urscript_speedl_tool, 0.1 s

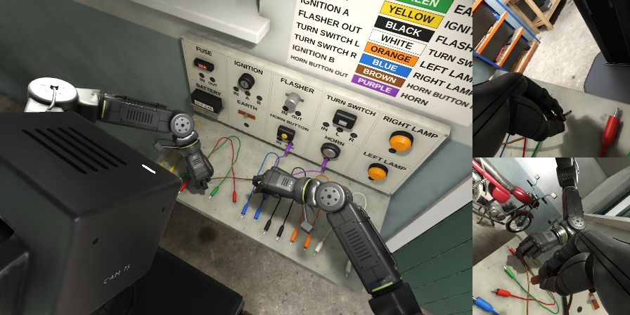R 57 721 363, -40 87 30, -80 -49 34, 2, tips 10 31 105, 19 42 105, 5 48 107, -8 36 47, -18 35 42. L -117 820 434, 2 100 1, -49 0 87, 7, tips 12 -28 105, 20 -47 106, 5 -49 105, -8 -34 51, -17 -33 46. Base. Camera 868, -1 84 54, 100 1 0

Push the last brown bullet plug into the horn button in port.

speedl(in_tool([-0.013, -0.040, -0.050, 0.02, -0.02, 0.10]), a=5) # right
rq_move(255) # right
set_thumb([0.000, 0.000, 0.000]) # right
set_index([0.000, 0.000, 0.000]) # right
set_middle([0.000, 0.000, 0.000]) # right
set_ring([0.000, 0.000, 0.000]) # right
set_little([0.000, 0.000, 0.000]) # right
speedl(in_tool([-0.049, -0.029, -0.178, -0.14, -0.86, 0.10]), a=5) # left
rq_move(255) # left
set_thumb([0.000, 0.000, 0.000]) # left
set_index([0.000, 0.000, 0.000]) # left
set_middle([0.000, 0.000, 0.000]) # left
set_ring([0.001, 0.001, -0.012]) # left
set_little([0.000, 0.000, 0.000]) # left
set_base([0.000, 0.000, 0.00])
